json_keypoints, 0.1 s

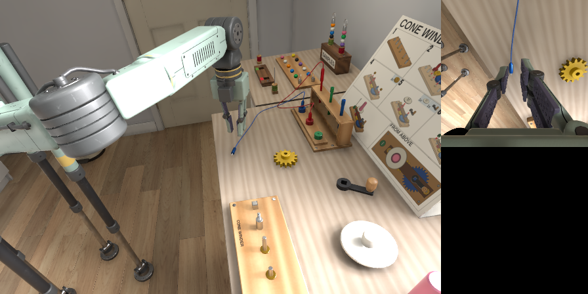R 592 403 857, 3 -2 -100, 98 21 2, 20. Camera 927 -107 1286, -48 61 -63, 84 52 -13
{"arm": {"points": [588.4, 406.2, 977.1, 571.9, 399.0, 856.8, 611.2, 407.5, 857.6]}}

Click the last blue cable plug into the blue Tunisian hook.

{"arm": {"points": [585.1, 405.1, 960.8, 567.4, 393.8, 840.9, 606.5, 402.9, 841.0]}}
